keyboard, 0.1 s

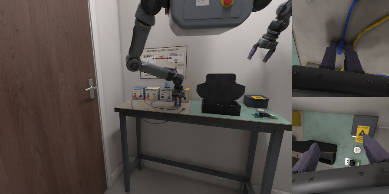R 754 -23 971, -17 91 38, 98 21 -6, 94. L 249 309 1068, 7 96 28, -97 0 25, 22. Base. Camera 324, -1 22 97, 100 3 0

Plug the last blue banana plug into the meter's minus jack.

L> x22
